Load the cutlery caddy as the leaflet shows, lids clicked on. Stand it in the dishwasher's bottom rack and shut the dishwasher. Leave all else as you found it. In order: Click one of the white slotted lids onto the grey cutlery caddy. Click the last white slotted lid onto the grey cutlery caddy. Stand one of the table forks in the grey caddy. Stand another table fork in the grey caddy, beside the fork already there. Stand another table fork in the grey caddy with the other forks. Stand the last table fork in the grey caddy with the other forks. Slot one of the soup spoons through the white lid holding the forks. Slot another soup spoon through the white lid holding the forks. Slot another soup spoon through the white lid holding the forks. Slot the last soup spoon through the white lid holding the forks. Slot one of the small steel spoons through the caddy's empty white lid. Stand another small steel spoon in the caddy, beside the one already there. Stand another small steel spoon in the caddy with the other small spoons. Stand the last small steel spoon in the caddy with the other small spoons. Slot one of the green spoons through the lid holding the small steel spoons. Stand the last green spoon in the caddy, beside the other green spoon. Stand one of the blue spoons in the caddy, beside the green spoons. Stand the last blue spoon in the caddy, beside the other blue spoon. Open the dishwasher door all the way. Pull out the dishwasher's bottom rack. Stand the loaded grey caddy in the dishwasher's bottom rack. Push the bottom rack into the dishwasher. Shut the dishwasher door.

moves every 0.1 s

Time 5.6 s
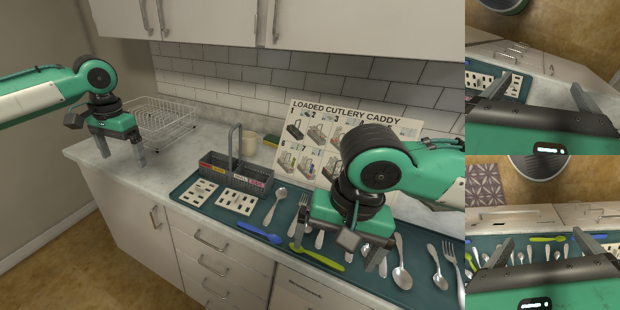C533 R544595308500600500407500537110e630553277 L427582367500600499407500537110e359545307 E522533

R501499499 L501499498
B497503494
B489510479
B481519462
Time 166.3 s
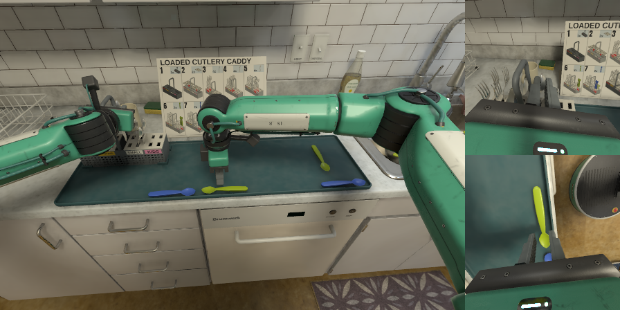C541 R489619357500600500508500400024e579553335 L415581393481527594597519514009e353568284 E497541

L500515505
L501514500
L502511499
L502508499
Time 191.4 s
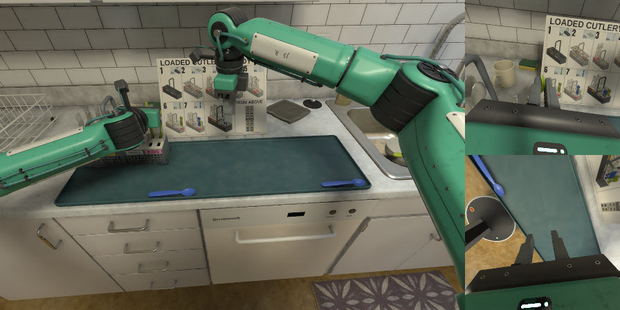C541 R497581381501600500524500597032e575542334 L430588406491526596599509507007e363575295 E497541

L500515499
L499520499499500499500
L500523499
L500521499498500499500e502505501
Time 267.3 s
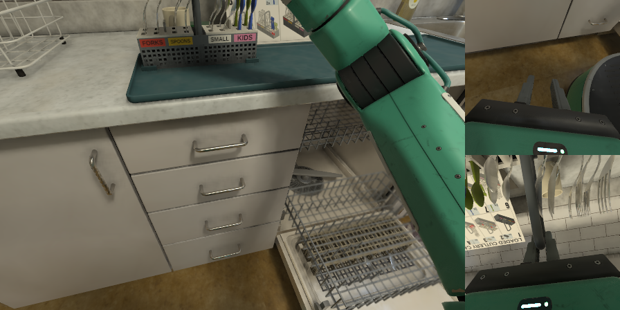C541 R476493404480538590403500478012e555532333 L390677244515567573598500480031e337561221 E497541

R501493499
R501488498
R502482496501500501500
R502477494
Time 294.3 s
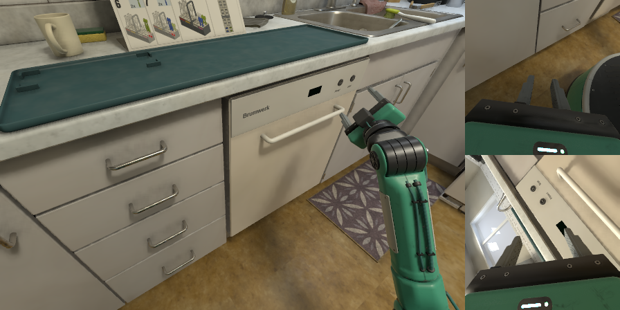C541 R583572385506500600448585503079e601643276 L389677244515567573598500480031e336561221 E497541

done
